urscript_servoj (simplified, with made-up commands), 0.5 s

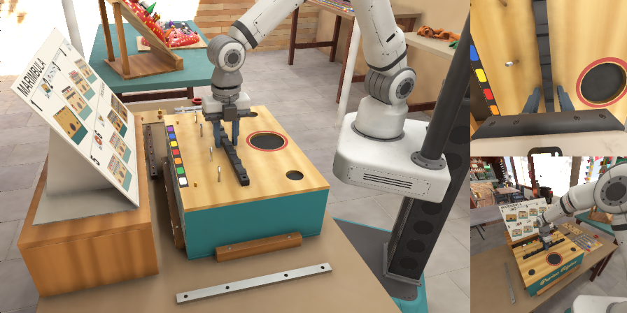R joints -45 28 100 0 53 100, 437 381 164, 0 0 -100, -82 -58 0, 34. Torso joints 415. Base. Camera 153 1104 609, 28 -80 -53, -94 -34 1
servoj([-0.7897, 0.4805, 1.7425, 0.0041, 0.9175, 1.7427])
rq_move(176)
set_torso([0.415])
set_base([0.000, 0.000, 0.0000])

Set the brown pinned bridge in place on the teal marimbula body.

servoj([-0.7535, 0.4153, 1.6984, 0.0041, 1.0268, 1.7069])
